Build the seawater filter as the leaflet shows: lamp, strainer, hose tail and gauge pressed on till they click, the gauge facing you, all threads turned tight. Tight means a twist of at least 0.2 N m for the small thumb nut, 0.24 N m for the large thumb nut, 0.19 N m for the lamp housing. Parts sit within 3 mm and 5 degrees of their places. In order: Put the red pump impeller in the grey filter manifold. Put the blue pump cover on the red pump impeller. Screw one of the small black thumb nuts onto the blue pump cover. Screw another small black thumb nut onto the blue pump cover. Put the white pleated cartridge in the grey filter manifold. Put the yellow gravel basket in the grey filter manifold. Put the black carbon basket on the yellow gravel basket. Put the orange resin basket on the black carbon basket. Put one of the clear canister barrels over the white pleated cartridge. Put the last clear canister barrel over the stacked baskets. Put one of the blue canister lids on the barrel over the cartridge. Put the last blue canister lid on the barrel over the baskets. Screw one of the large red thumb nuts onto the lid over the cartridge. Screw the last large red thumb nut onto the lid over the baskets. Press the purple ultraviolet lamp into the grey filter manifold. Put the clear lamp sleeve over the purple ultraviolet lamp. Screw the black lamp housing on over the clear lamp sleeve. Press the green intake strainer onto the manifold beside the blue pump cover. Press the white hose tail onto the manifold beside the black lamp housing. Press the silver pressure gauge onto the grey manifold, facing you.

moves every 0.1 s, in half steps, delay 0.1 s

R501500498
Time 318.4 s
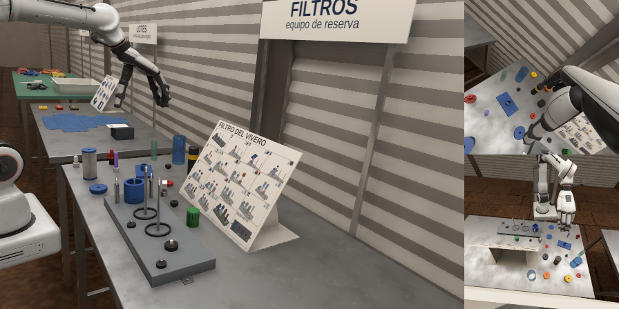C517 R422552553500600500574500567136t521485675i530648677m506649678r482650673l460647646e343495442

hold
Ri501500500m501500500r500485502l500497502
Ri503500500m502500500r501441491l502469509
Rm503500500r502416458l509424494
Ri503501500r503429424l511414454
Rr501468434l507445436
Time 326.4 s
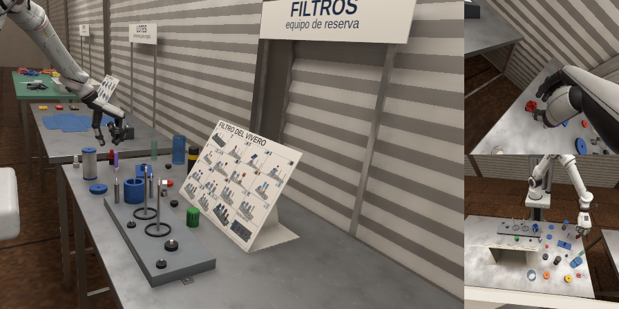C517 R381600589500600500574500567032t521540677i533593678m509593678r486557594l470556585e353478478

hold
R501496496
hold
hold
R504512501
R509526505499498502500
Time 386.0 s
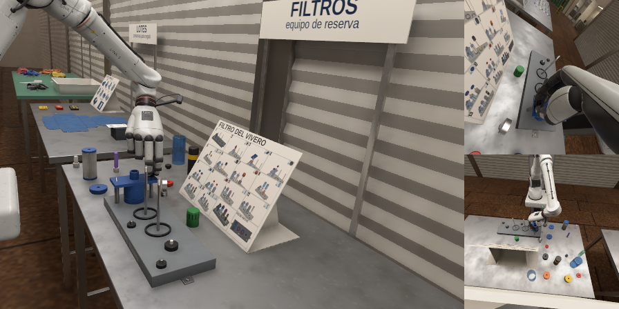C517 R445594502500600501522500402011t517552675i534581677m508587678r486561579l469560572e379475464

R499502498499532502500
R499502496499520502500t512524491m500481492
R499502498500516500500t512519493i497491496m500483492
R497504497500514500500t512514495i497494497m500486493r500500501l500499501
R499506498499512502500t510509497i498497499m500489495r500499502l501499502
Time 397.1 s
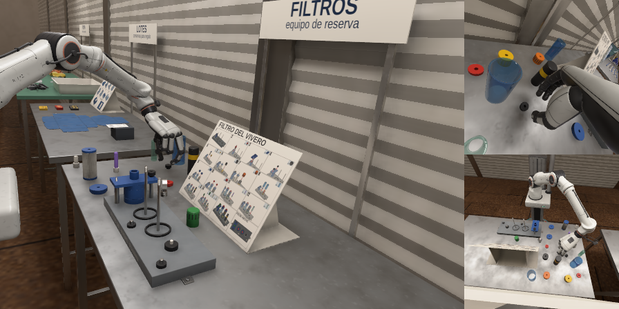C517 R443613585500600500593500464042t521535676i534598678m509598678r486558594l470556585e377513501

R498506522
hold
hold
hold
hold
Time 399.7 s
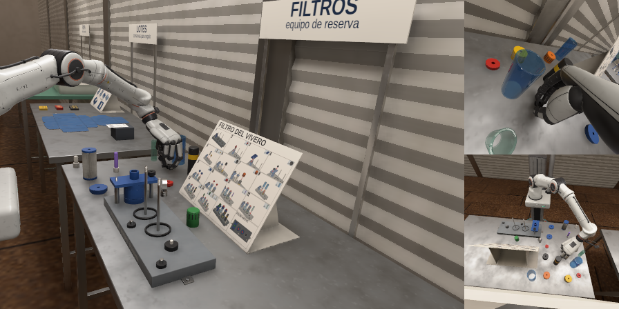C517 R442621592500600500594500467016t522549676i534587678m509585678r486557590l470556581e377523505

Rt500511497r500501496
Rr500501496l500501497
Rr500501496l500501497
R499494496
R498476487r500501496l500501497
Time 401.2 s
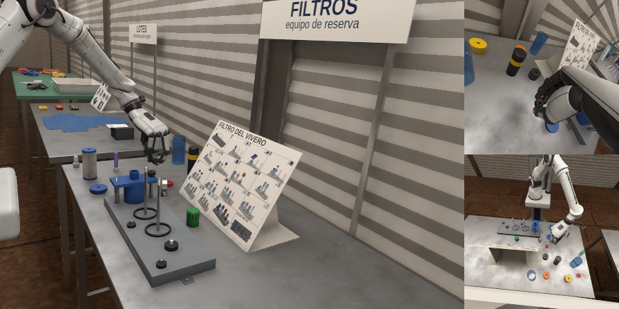C517 R435604555500600502594501466016t522548676i534587678m509584678r486560579l469560573e370483480

R479468398496520501500
R479468398496520501500
R479468398498522501500
R480468396498524501500
R481468399496524501500
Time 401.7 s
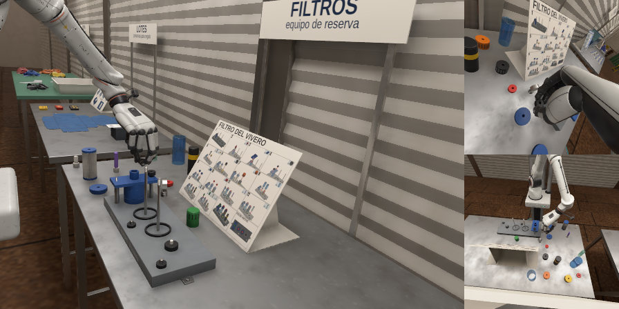C517 R429596527500600502586501449016t522548676i534587678m509584678r486560579l469560573e365470462

R480468396496524501500
R479470398498522501500
R482474403498520501500
R482478410496518501500
R485488421496514501500
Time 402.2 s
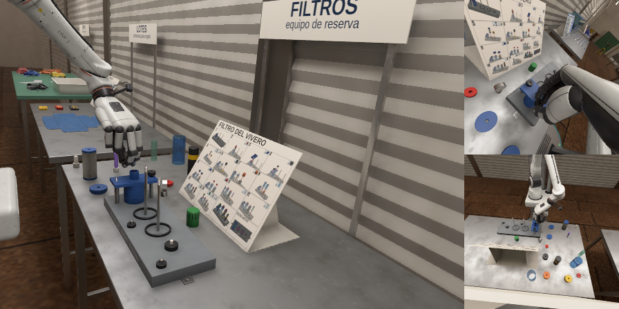C517 R423588500500600502574501433016t522548676i534587678m509584678r486560579l469560573e358463443

R488498434498510501500
R492508456498506501500
R495514474496504499500
R499512489
R501504498
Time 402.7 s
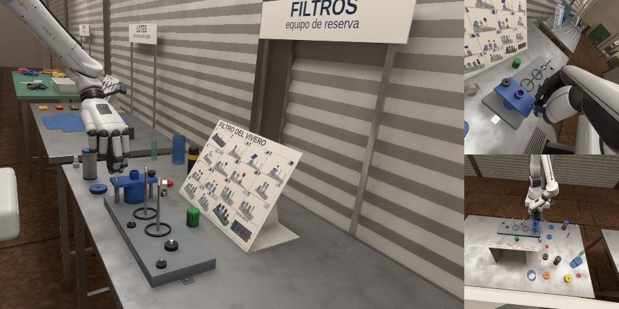C517 R420589485500600501568501427016t522548676i534587678m509584678r486560579l469560573e354461434

hold
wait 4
R501500498
hold
hold
R500500500
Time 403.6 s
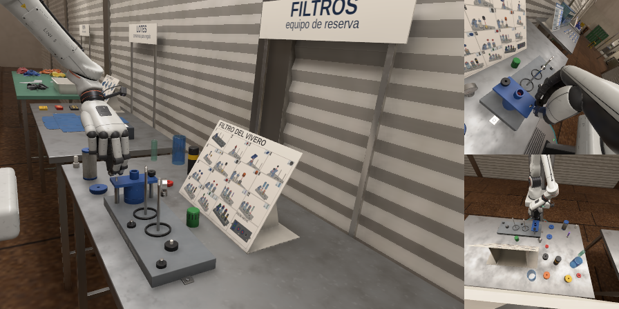C517 R420590484500600500568500427016t522548676i534587678m509584678r486560579l469560573e355461435

R501502502
R501502504
R503502505501500498500
R502504507
R502504507501500498500
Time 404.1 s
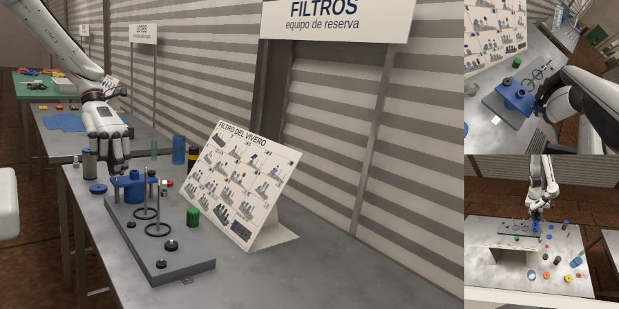C517 R421590486501600500568499427016t522548676i534587678m509584678r486560579l469560573e355461436

R502504507499500498500
R501504504
R501504504501500498500
R502504501
R501506496
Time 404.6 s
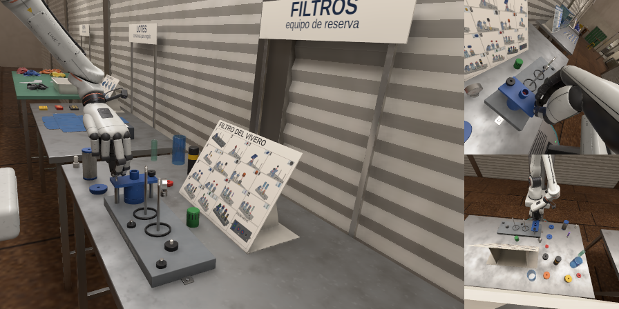C517 R421592488503600500568498427016t522548676i534587678m509584678r486560579l469560573e357462439

R502508494
R500506494
R499504496
hold
R501502498
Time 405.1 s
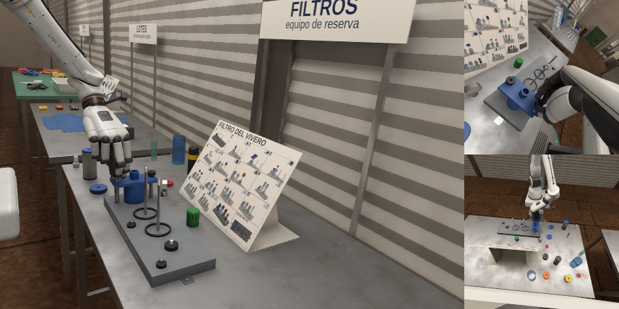C517 R421594487503600500568498427016t522548676i534587678m509584678r486560579l469560573e357462440

R501506498
R500510500
R500510500
R500508500
R501498498
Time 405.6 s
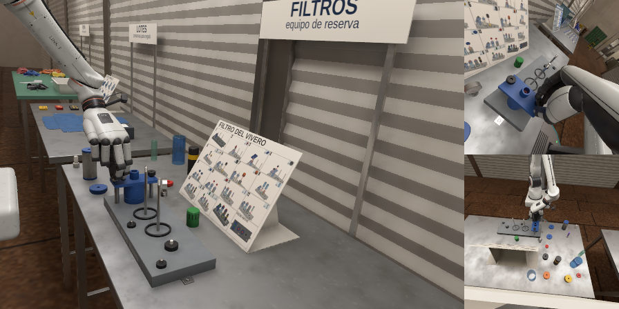C517 R421595487503600500568498427016t522549676i534587678m509584678r486560579l469560573e358462441

hold
hold
hold
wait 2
R500500500500516500500t501514496i499492498m499492497r500501500l501499500
R500500500500530500500
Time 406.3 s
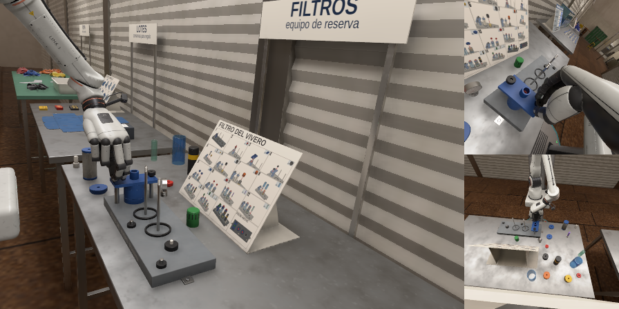C517 R421595487503600500567498426016t522549676i534587678m509584678r486560579l469560573e358462441

R500500500500534500500t501505499i499497499m500497499r500500501l500500501
R502500499500532500500t500499500i500501500m501501500r500499500l500501500
R510500486501520504500t500498500i500502500m501502500
R519498476502506507500t500498500i500502500m500502500r500500499
R524498480t501500500i500503500m500503500
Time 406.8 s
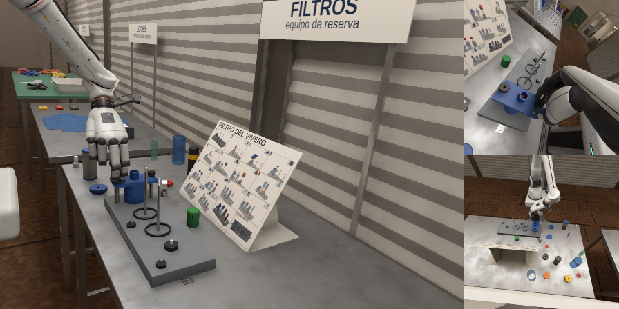C517 R423595486501600500547499412023t520542677i534588678m509586678r486560580l468560573e362464446

R526500489t502501499i500506500m500507500r500500502l500499502
R526502489498500499500i500504500l501497504
R526502482t502506497r500498508l501497508
R520500473t501508497r500498505l501498504
R510498465t499508498l500500502
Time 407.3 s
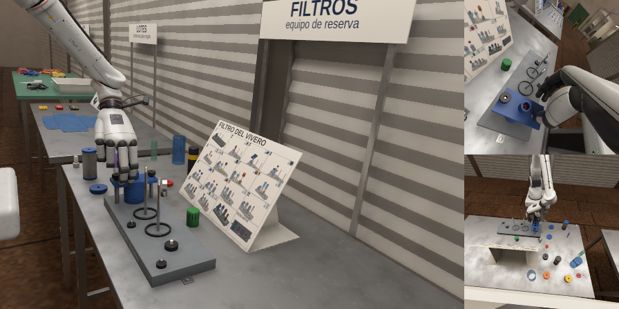C517 R429595483500600500547500412035t523536677i534593678m509593678r486558585l469557578e364464446

R496498463t498507499r500498505l501500502
R480498467t496505499
R469500477t495501500
R463500491t495498500r500500503l500500502
R467500507t497495501r500501502l500500502
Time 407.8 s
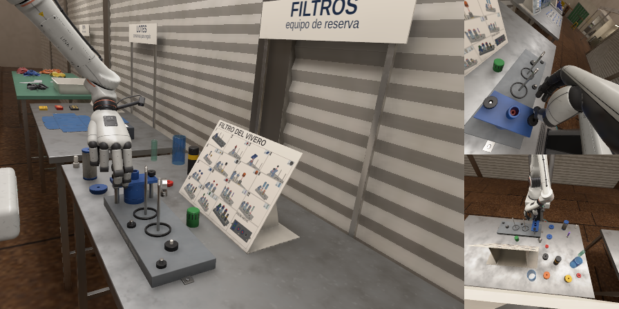C517 R426595476500600500547500411025t522547675i534593678m509593678r486556591l470557581e361462441

R476500520t497493502r500501502l500500502
R488500528t499490503l501499502
R499500531t501489503
R511500528t504489503
R519500522t508492502
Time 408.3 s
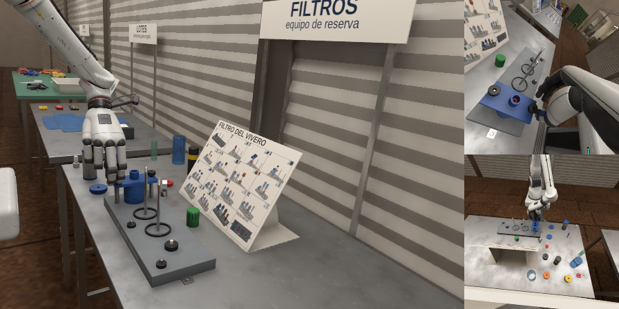C517 R422595482500600499547499412032t514540676i534593678m509593678r486557594l470556584e360463443

R523500513t509497501
R528498504t508502500
R528498496t506505499
R525500486t504507499
R517498476t501507499
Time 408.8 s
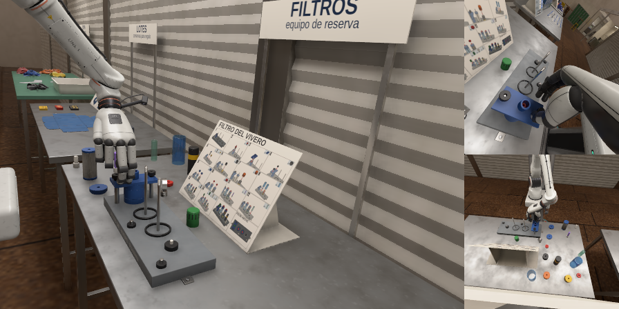C517 R428595484500600500547500412038t525534678i534593678m509593678r486557594l470556584e364464446

R509498469t499506499
R497498466t498505499
R482500468t496504499
R469498479t495501499
R463500491t493499500
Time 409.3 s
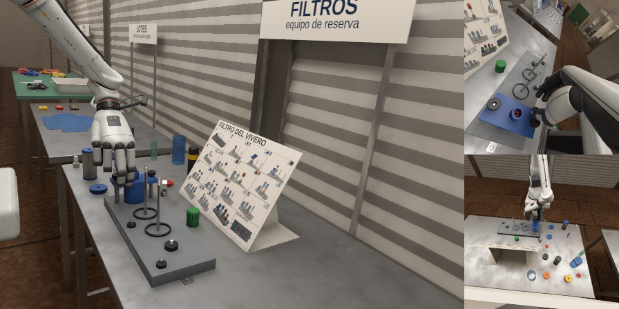C517 R428595477500600500547500412028t527544676i534593678m509593678r486557594l470556584e362463442

R466500509t493495501
R473502521t494492502
R485502529t497490502
R499500531t500488502
R511500528t503489502
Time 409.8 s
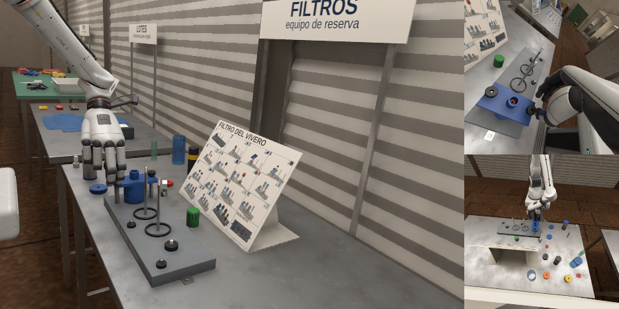C517 R422595480500600499547499412028t515544675i534593678m509593678r486557594l470556584e360462442

R519500522t507493502
R523500513t509498501
R526498505t508502500
R526498497t507505500
R527500487t505508499
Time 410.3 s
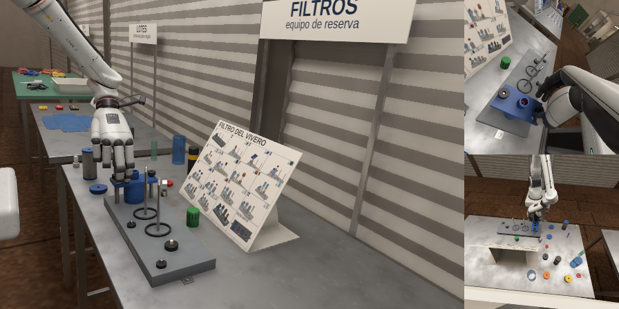C517 R426595484500600499547500412041t521531678i534593678m509593678r486557594l470556584e363464446

R519500476t502509499
R509498469t500507499
R495498467t498506499
R482498468t496504499
R471498479t494502499
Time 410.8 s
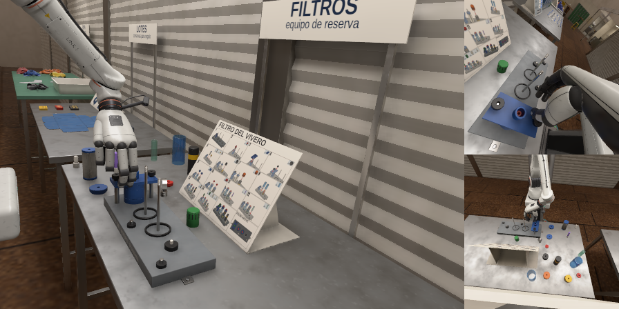C517 R429595478500600500547500412029t528542676i534593678m509593678r486557594l470556584e363463443

R463500491t493499500
R466500509t495496501
R473500521t496493502
R485500529t498491502
R499502531t500489502
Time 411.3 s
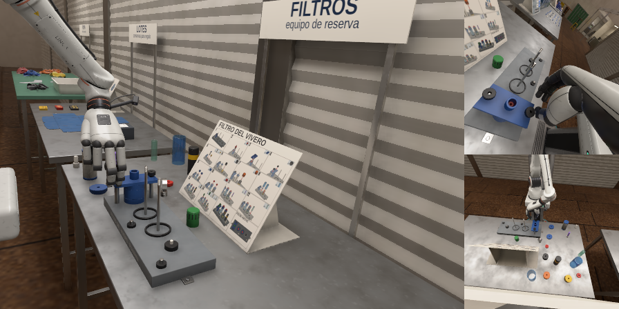C517 R422595478500600500547499412025t518547675i534593678m509593678r486557594l470556584e360462441

R511502528t503489502
R519500522t507491502
R525498515t509497501
R527498508t508501500
R528498498t507505499
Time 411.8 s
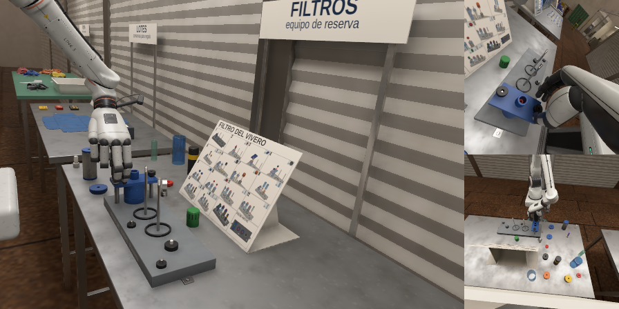C517 R425595484500600499547500412040t519531678i534593678m509593678r486557594l470556584e362464445

R525500486t504507499
R519498476t502507499
R510498472t499508499
R504498478t498506499
Rt497504499
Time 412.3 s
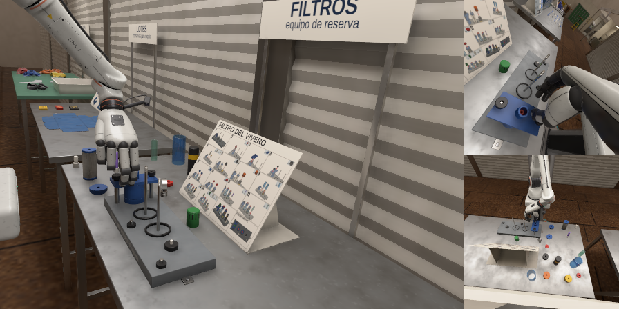C517 R430595480500600500547500412032t526540677i534593678m509593678r486557594l470556584e364464445

Rt496502500
Rt495502500
R497500495t495501500
R490500485t494501500
R480500476t494500500
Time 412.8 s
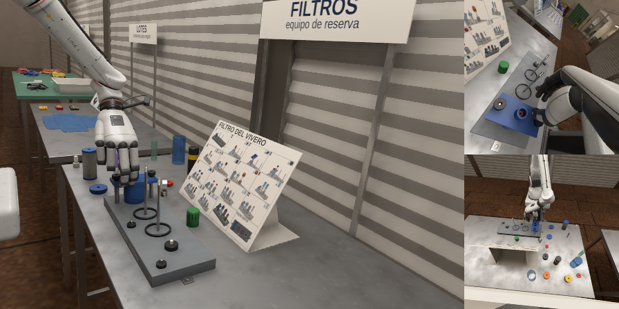C517 R430595479500600500547500412030t525542677i534593678m509593678r486557594l470556584e364463444

R469500479t493498500
R463498491t495496500
R466500509t496494500
R475500522t498492501
R488500528t501494501
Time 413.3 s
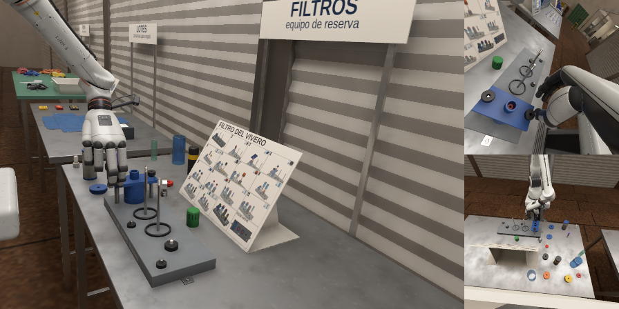C517 R423595477501600500547499412028t517544675i534593678m509593678r486557594l470556584e360462440

R499500531t503493501
R511500528t504494501
R519498520t506496501
R523498513t508499501
R526498505t508503501
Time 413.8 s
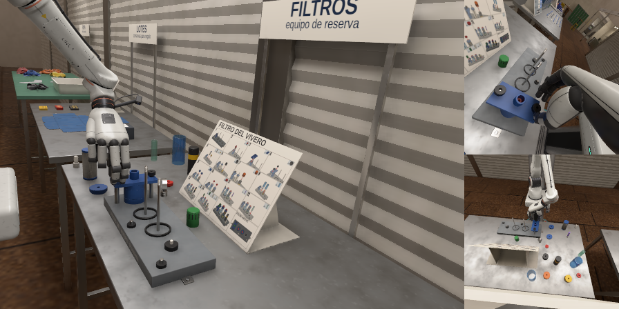C517 R424595484500600499547499412039t516533677i534593678m509593678r486557594l470556584e362463445

R528500496t507506500
R527500487t505508499
R521498477t503510499
R511498468t500510498
R497498466t498507499
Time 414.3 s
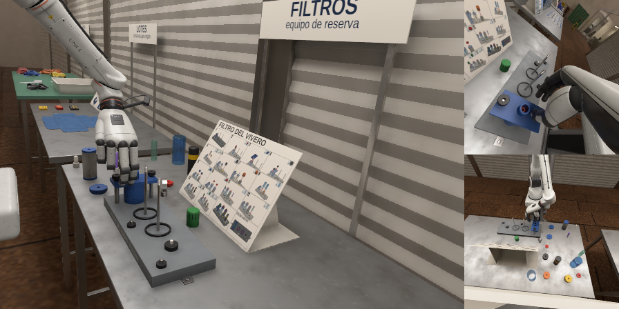C517 R430595481500600500547500412033t526539677i534593678m509593678r486557594l470556584e364464446

R482498470t496503499
R471498479t494501500
R465498492t493498500
R467500507t494495501
R473500521t495493501
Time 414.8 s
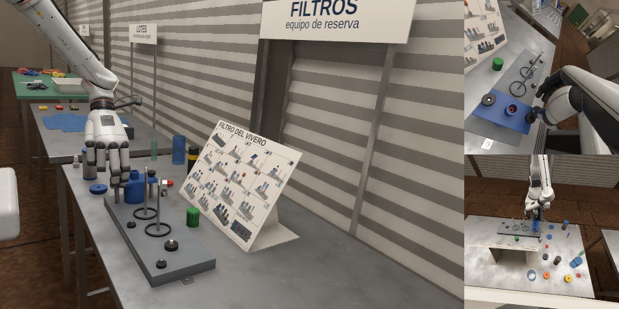C517 R424595476500600500547500412024t523548675i534593678m509593678r486557594l470556584e360462440

R485500529t497490502
R499500531t500489502
R511500528t503489502
R519500522t506492502
R525500513t508497501
